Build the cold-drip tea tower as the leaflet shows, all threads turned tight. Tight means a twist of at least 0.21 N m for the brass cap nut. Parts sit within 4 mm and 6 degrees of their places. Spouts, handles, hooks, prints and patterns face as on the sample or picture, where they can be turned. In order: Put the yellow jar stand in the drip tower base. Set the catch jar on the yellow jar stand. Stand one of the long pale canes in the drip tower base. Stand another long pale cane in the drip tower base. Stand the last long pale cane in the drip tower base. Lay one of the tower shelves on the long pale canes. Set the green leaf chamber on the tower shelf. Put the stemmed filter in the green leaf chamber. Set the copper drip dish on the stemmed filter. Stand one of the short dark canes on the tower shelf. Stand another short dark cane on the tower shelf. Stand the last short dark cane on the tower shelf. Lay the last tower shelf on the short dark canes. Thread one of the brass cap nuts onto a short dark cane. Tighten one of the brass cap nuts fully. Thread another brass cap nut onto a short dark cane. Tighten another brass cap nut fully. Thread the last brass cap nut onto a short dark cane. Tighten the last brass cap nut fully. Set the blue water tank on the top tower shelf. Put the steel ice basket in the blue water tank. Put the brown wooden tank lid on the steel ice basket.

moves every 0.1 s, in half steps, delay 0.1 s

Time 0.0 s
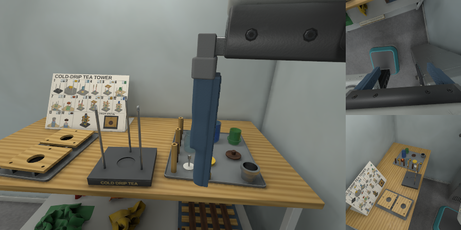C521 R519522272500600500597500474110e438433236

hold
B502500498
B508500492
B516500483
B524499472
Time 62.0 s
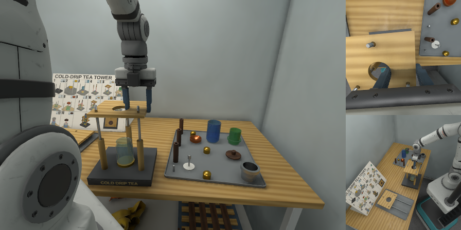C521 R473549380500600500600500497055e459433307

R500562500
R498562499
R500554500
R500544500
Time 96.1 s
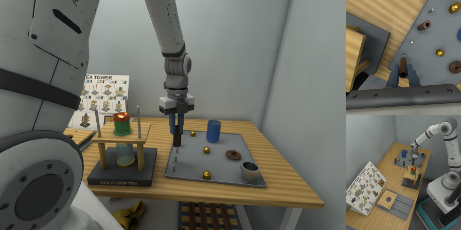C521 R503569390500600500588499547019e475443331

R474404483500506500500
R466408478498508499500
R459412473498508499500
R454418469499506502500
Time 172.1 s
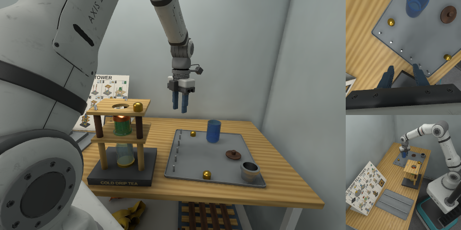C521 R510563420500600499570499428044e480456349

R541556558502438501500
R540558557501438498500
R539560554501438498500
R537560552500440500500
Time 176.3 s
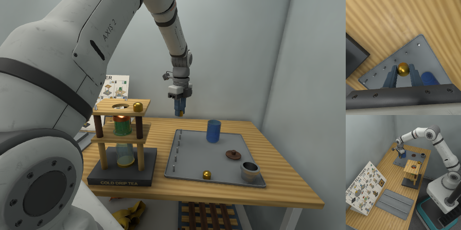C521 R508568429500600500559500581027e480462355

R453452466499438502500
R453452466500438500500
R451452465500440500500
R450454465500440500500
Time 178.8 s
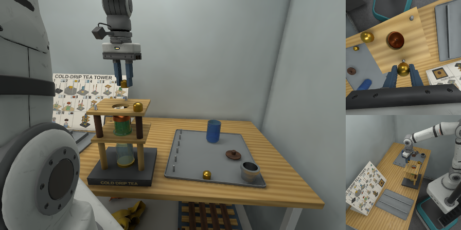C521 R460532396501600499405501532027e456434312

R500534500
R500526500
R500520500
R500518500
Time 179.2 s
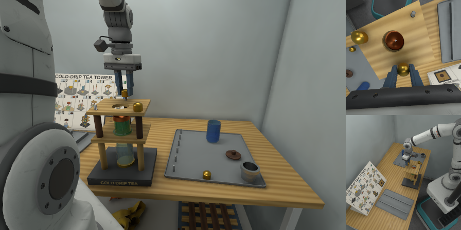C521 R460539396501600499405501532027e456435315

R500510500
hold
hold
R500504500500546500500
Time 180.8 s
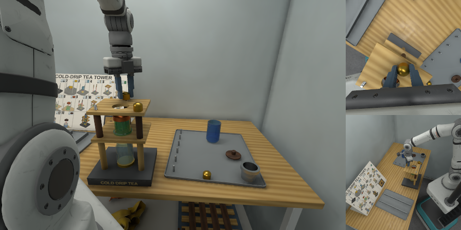C521 R460541396500600500586500551027e456435316

R502502501500612500500
R500502500500612500500
R500502500500612500500
R500502500500612500500
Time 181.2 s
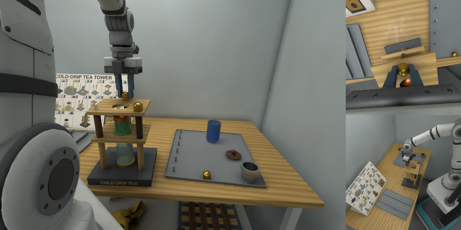C521 R460541397500600500596500472027e456435316

R500502500500612500500
R500502500500612500500
R500502500500612500500
R500502500500612500500
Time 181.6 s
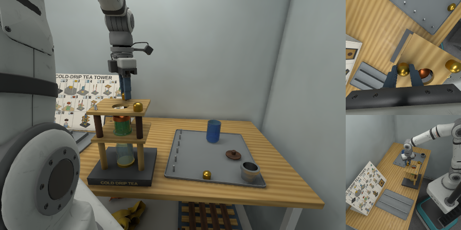C521 R460541396500600500544500410027e456435316

R500502500500612500500
R500502500500612500500
R500502500500612500500
R500502500498612499500
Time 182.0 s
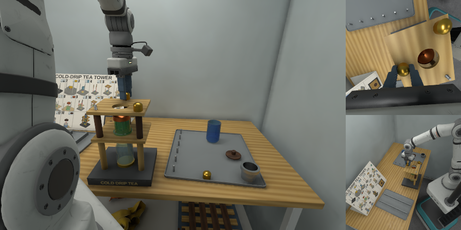C521 R460541396500600500464500407027e456435316

R500502500498612499500
R500502500500610500500
R500502500500604500500
R500502500500566500500
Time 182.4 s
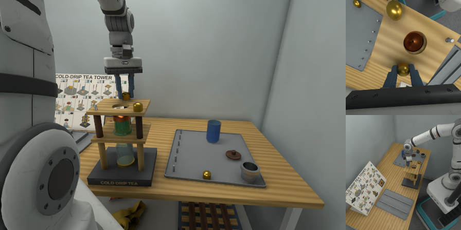C521 R460541396500600500407500462027e456435316

R500502500500524500500
hold
hold
R500502500500502500510
R500502500500502500509
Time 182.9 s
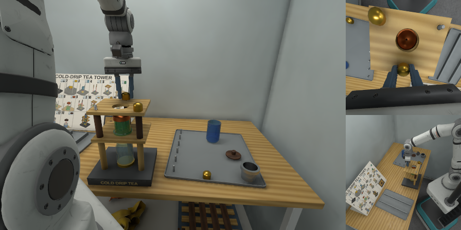C521 R460541396500600500402500481027e456435316

hold
hold
hold
hold
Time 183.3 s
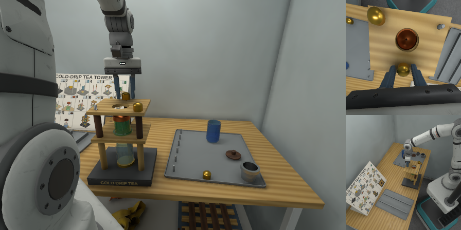C521 R460542396500600500402500482036e456435316

R500500500500474500500
R500500500500430500500
R500498500500400500500
R500498500500390500500
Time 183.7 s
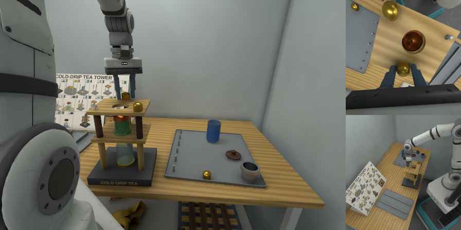C521 R460542396500600500413500450036e456435316

R500500500500388500500
R500500500500390500500
R500500500500390500500
R500500500500388500500
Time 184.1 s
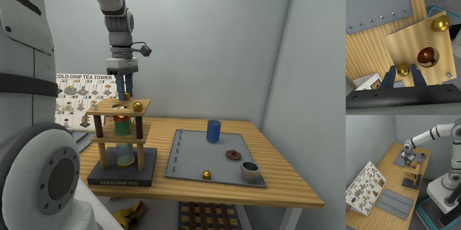C521 R460542396500600500478500402036e456435316

R500500500500388500500
R500498500500390500500
R500498500500390500500
R500500500500388500500
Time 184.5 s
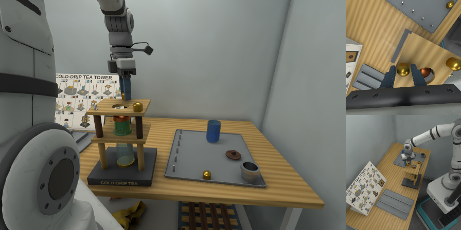C521 R460541396500600500566500425036e456435316

R500500500498388499500
R500500500498390499500
R500500500499390502500
R500500500499388502500
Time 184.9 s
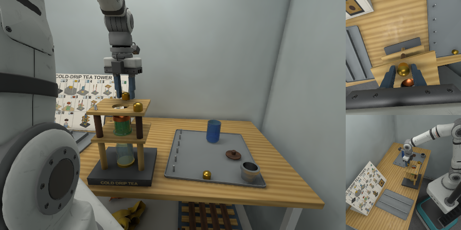C521 R460542396500600499599500488036e456435316

R500498500500388500500
R500498500500388500500
R500500500500390500500
R500500500500390500500
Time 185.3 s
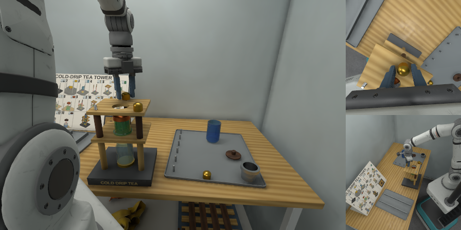C521 R460541396500600499576501565036e456435316

R498500499500388500500
R498500499500388500500
R500500500500390500500
R500500500500390500500
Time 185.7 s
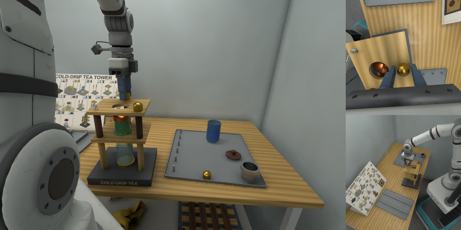C521 R460541396500600499503501600036e456435317

R500498500500388500500
R501498498499388502500
R501500498499388502500
R500500500500390500500
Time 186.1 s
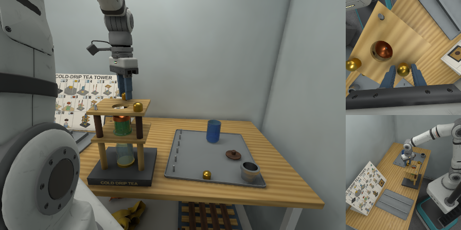C521 R460541396500600499428501569036e456435316

R500500500500414500500
R500498500500458500500
hold
R500500500
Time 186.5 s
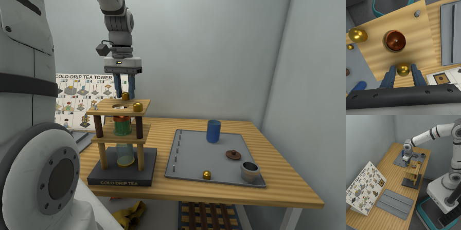C521 R460541396501600499404501526036e456435316

hold
R500500500500500500464
hold
hold
hold
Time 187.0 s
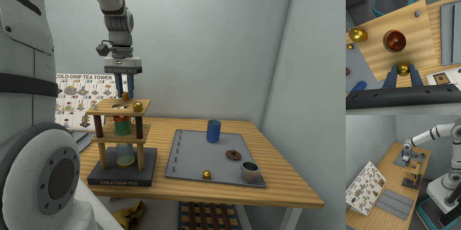C521 R460541396501600499404501526027e456435316

hold
hold
R500500500502524501500
R500500500502570501500
R500500500500600500500
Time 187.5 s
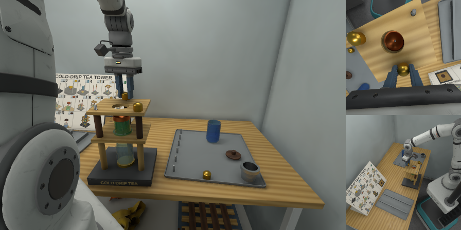C521 R460541396500600500408501540027e456435316

R500500500500610500500
R500500500500612500500
R500500500500612500500
R500500500500610500500
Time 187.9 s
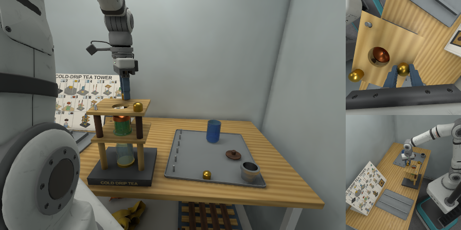C521 R460541396500600499466501594027e456435316

R499500502500610500500
R499500502500612500500
R500500500500612500500
R500500500500612500500
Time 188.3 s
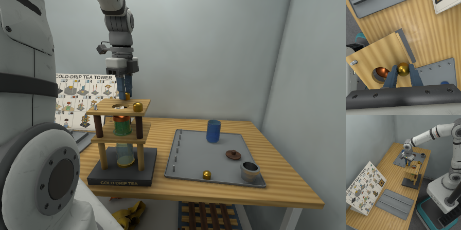C521 R460541396500600499547501588027e456435317

R500500500500612500500
R500500500500610500500
R500500500501610498500
R500500500501612498500
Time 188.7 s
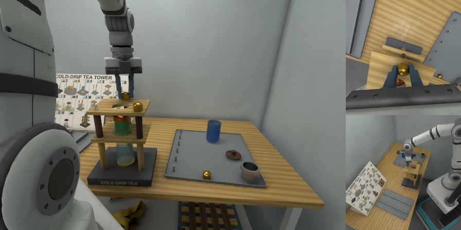C521 R460541396500600500597500525027e456435316

R502500501500612500500
R500500500500610500500
R500500500498610499500
R500500500500612500500
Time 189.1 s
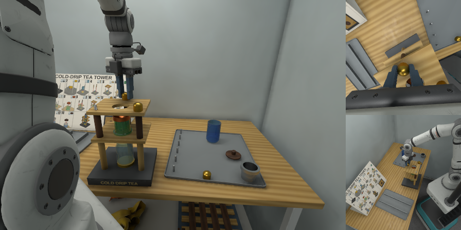C521 R460541396500600500584500445027e456435316

R500500500501612498500
R500500500499612497500
R500500500500612500500
R500500500500610500500
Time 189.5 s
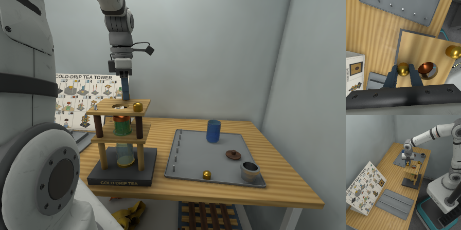C521 R460542396500600500505500400027e456435316

R500500500500610500500
R500500500500612500500
R500500500500612500500
R500500500500612500500
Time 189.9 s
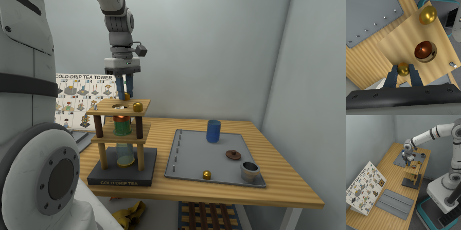C521 R460542396500600500430500429027e456435316

R500500500500612500500
R500500500500586500500
R500500500500542500500
hold
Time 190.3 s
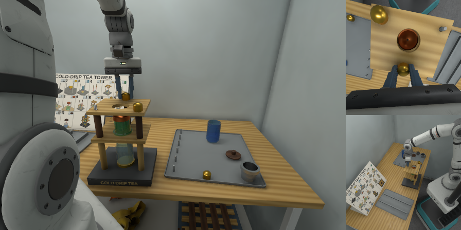C521 R460542396500600500402500480027e456435316

hold
R500500500500500500510
hold
hold
hold
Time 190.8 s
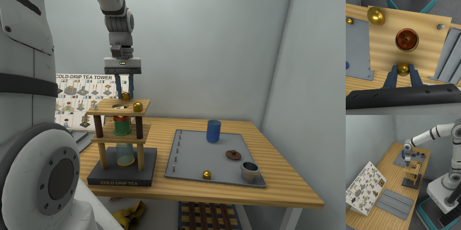C521 R460542396500600500402500482027e456435316

R500500500500492500500
R500500500500454500500
R500500500500412500500
R500500500500392500500
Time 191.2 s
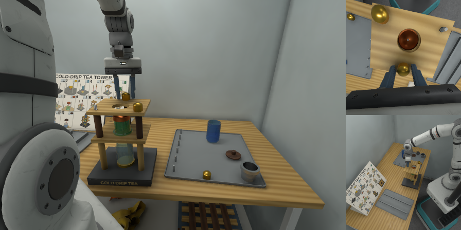C521 R460542396500600500405500468037e456435316

R500500500500390500500
R500500500500390500500
R500500500500388500500
R500498500500388500500
